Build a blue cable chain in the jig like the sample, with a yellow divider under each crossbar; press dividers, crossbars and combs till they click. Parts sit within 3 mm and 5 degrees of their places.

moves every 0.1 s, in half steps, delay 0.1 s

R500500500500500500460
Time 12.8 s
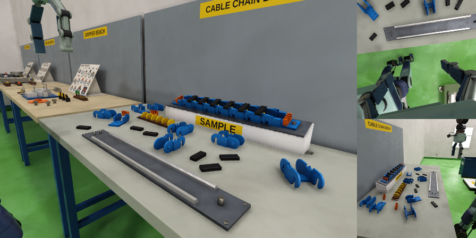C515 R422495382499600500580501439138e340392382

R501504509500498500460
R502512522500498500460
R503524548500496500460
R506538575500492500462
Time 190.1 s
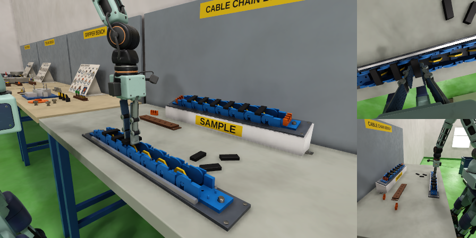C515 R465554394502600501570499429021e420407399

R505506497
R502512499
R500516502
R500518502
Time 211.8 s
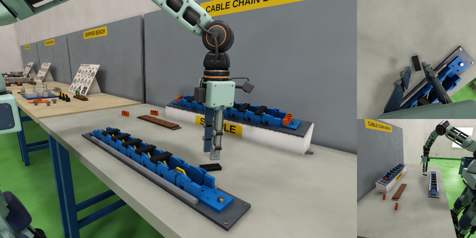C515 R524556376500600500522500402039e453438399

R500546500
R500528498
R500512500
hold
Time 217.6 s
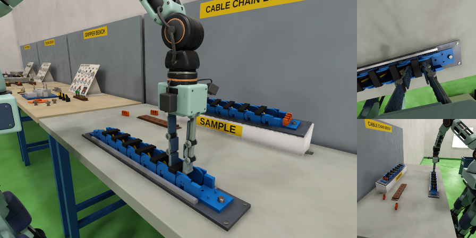C515 R502556358500600501570501429034e447423386

hold
hold
R500484500
R497468505500498500526
R484462535
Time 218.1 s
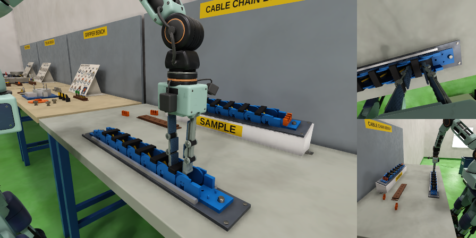C515 R502554358500600501570501429034e445421386

R468464568500498500500
R458480593498496500500
R453494606
R450502609500496502500
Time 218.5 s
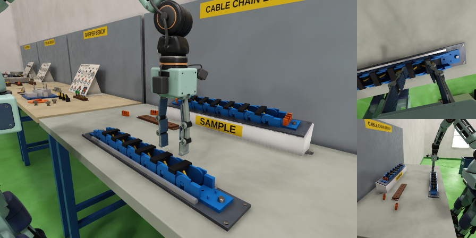C515 R495548374500600500572500431060e434415395

R450502609501496502500
R450500608502496500500e455492545
R450500609500496500500
R448502609500496502500
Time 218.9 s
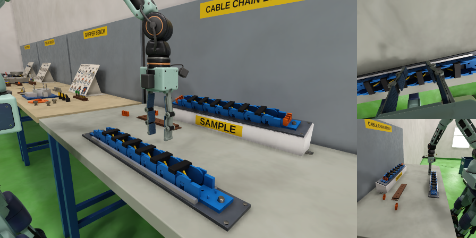C515 R486548395500600500574500432060e426413402

R450502609501494502500
R450502608
R450500608502496500500
R450500609502496500500e455508543
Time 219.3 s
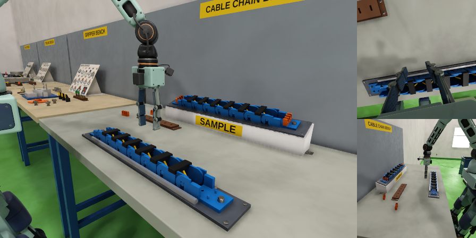C515 R474548421500600500576500435060e414412413

R450502609500496500500
R448502607500496500500
R450500608502494500500
R450500608
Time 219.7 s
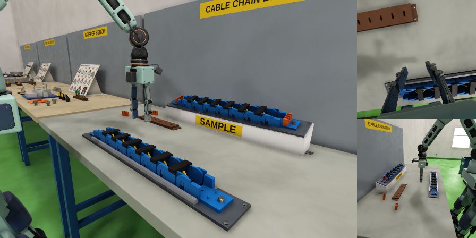C515 R464548442500600499578500437060e407415421

R448502607502496500500
R448502609500496500500
R450500608500496500500e464530541
R450500609502496500500e466534541
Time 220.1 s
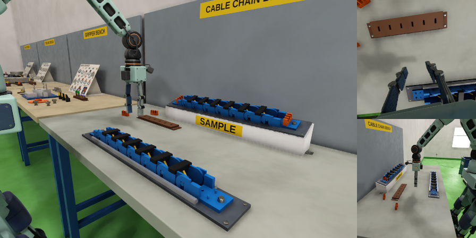C515 R452549469500600499580500440060e397421431

R451502604502496500500e471536538
R451502606502494500500
R451502606
R450500608502496500500
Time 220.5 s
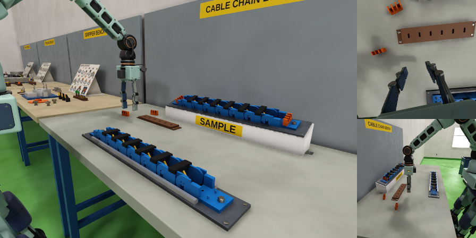C515 R443549489500600499582500443060e392428438

R448502607502496500500
R452506600502496499500
R459512589502496499500
R474518558
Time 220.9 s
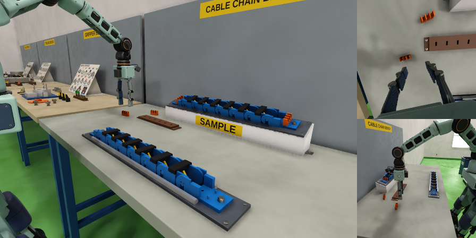C515 R432549512500600499583499445060e389440446

R489522530
R497514512
R500506502
hold
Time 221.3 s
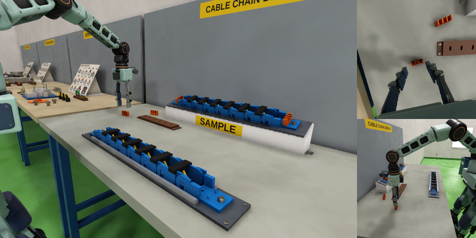C515 R429553521500600500584499446060e389448450

hold
hold
R502510499
R506522499
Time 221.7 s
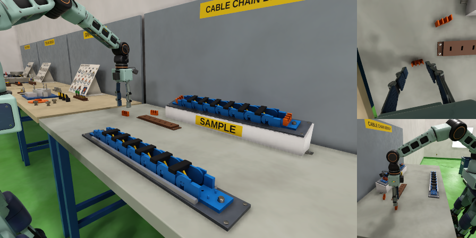C515 R429553521500600500584500446060e389448450

R508538500
R506546501500502500492e503532513
R502540500e500526510
R500526502e501516506
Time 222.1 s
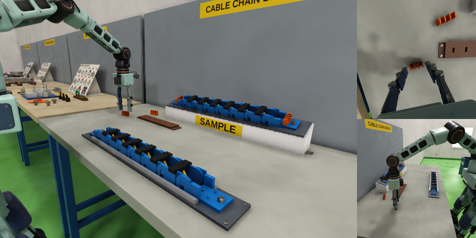C515 R430560521500600500584500445058e390452451

R500510500e501506502
Re500502502
R500500500
R500500500500500500460
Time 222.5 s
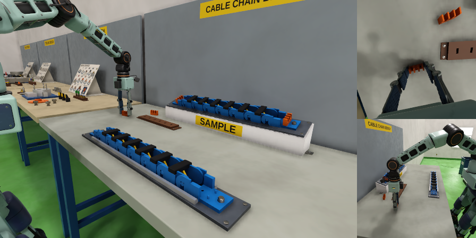C515 R430564521500600500583500445052e390455452

R500502500500500500460
R500500500500500500460
R500500500500500500490
R500500500500500500490
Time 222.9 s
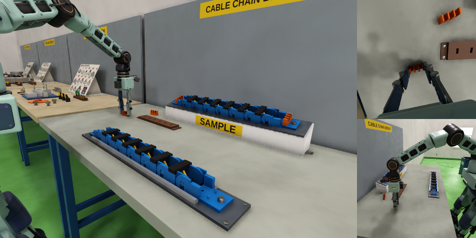C515 R430564521500600500583500445043e390455452

R500500500500500500490
hold
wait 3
R500484498500498500500
R500468490500494500500
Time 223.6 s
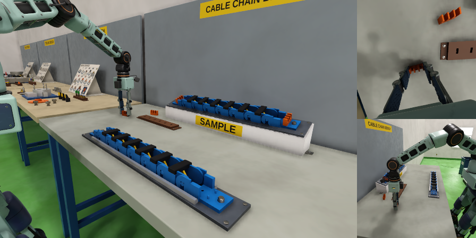C515 R430563521500600500584500445043e390454452

R497460458500482500500
R497464425500466502500
R496470403500456502500
R497478397498454500500
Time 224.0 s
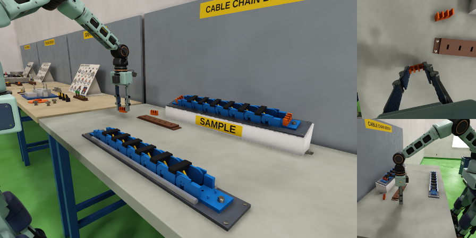C515 R430556510500600501592501461043e389442447

R496482394498452500500
R496482392496452499500
R498482393496452499500e507438444
R498484395498452501500e509442443
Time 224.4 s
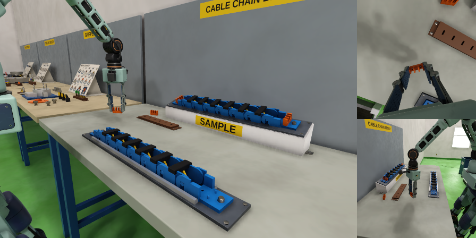C515 R428551483500600501600500501043e390420431

R496484394498452501500e514444438
R498482395498454500500e515448436
R498482395498452500500e514452431
R496482394498452500500e512456431
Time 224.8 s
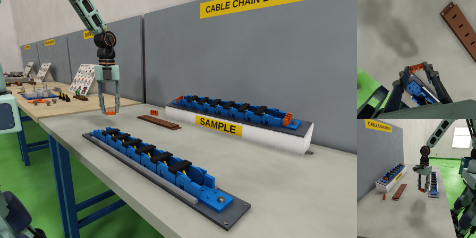C515 R427548463500600501594500533043e393411420

R498484395498452500500e510462430
R497492397498454500500
R499518418498464501500
R499542444498474501500
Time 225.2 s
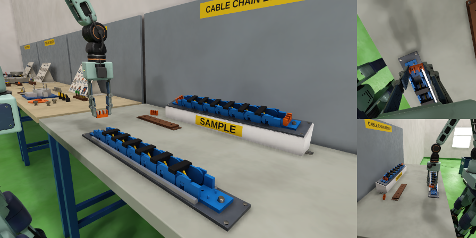C515 R426547439499600501576500566043e396401403

R500546473498486500500
R500534492
R500516498500500500500
R500504500
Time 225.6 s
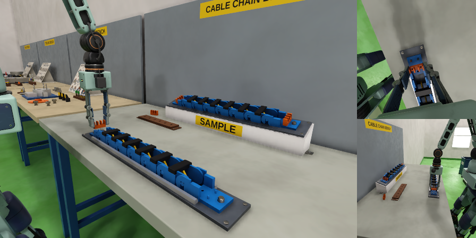C515 R426554435499600500571501570043e400404407

hold
hold
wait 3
R500504498
R501508494499500498500
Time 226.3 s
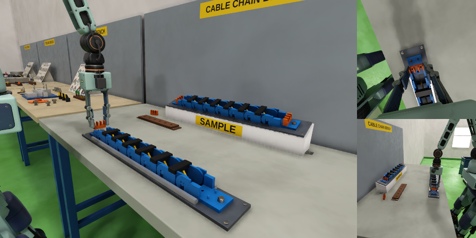C515 R426554435499600500571501570043e401404407

R501512494
R500516498
R500516500
R500514502
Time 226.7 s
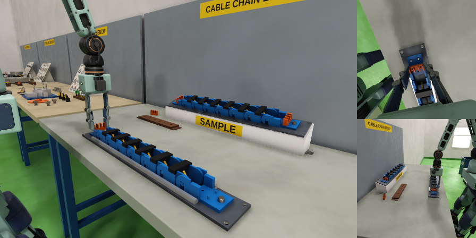C515 R426557434500600500571500570043e402406410

R500514500
R502516500
R502518500
R500520500
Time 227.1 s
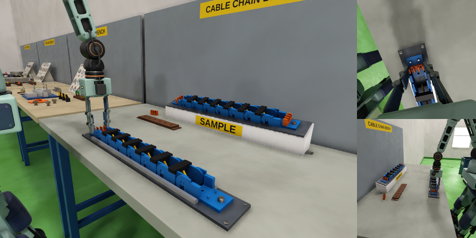C515 R426559434500600500571500570043e404407411

R500520502500500500500
R500516502
R500504502
R500492502
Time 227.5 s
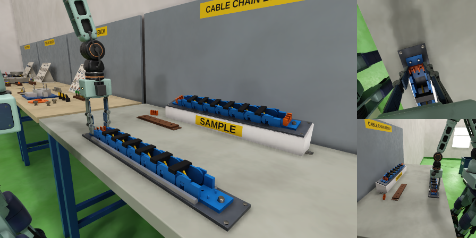C515 R426560434500600500571500570043e404408412

R500488500
hold
hold
hold
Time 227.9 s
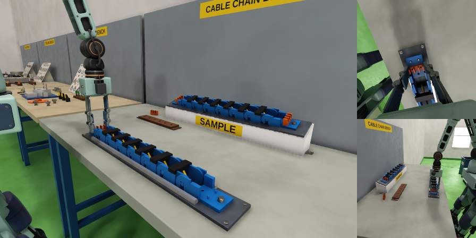C515 R426558434500600500571500570043e403407410

hold
R500504500
R500510500500500500512
hold
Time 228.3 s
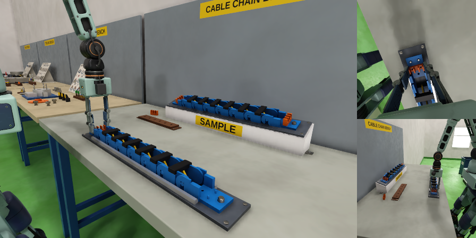C515 R426560434500600500571500570044e404407411

R500502500
R500500500
hold
hold
R500490500
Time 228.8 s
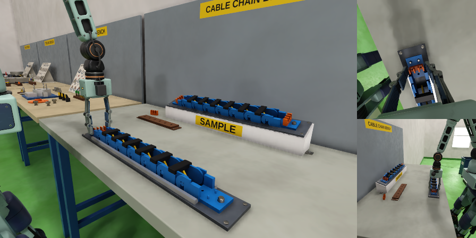C515 R426560434500600500571500570055e404408411

R500478500
R500460500
R500450500
R500456498
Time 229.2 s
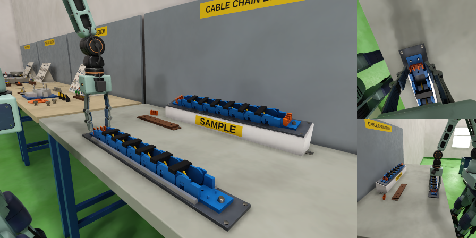C515 R426555434500600500571500570055e401405408

R499472498
R500488500
hold
hold
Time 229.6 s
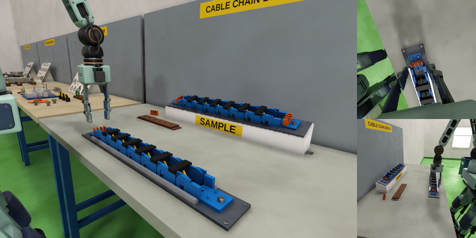C515 R426548434500600500571500570055e398401402

hold
B501500500
B509500500
B522500500
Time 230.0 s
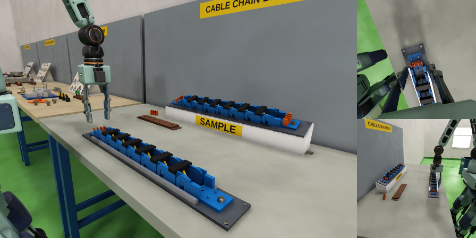C515 R427548435500600500571500570055e399401403

B532500500
B531500501
B518500501
hold
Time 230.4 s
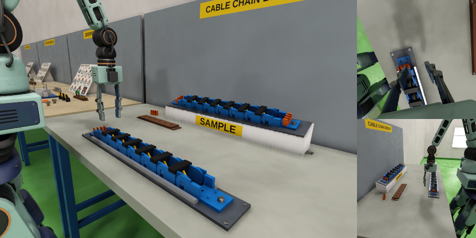C515 R435548444499600500571501570055e407401412

hold
hold
hold
hold
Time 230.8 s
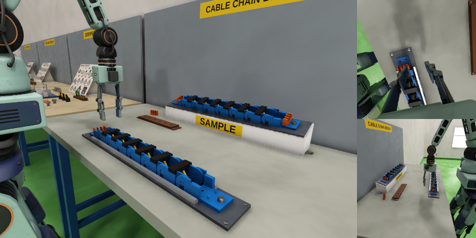C515 R435548443500600500571500570055e407401411

R505496514500506500505
R511492531500514500500
R522486556500524500500
R528478581500532500500
